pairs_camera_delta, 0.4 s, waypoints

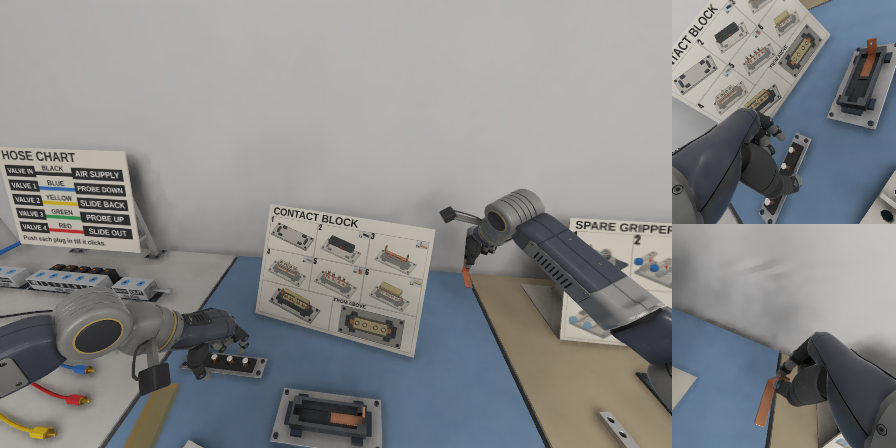R 342 99 651, 0 86 51, 35 -48 80, 0, tips 15 40 124, 17 54 125, 6 45 63, -10 42 56, -22 41 51. L -211 260 480, 0 86 52, -69 37 -62, 35, tips 14 -12 124, 15 -81 125, 6 -43 74, -10 -40 66, -21 -39 59. Base. Camera 572, 0 -85 -52

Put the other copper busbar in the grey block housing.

R: position x=+2 y=+0 z=-12 rotation rx=+0.4 ry=+0.0 rz=+0.1 thumb thumb_x=+1 thumb_y=+9 thumb_z=-3 index index_x=+2 index_y=-8 index_z=-3 middle middle_x=+0 middle_y=+0 middle_z=+0 ring ring_x=+0 ring_y=+0 ring_z=+0 little little_x=+1 little_y=-1 little_z=+1 | L: position x=+2 y=+1 z=-9 rotation rx=+0.4 ry=-0.1 rz=+0.1 thumb thumb_x=+0 thumb_y=+1 thumb_z=+0 index index_x=+0 index_y=+0 index_z=+0 middle middle_x=+0 middle_y=+0 middle_z=-1 ring ring_x=+0 ring_y=+0 ring_z=+0 little little_x=+1 little_y=+0 little_z=+0 | base forward=-85 left=-24 turn_left=+3.0
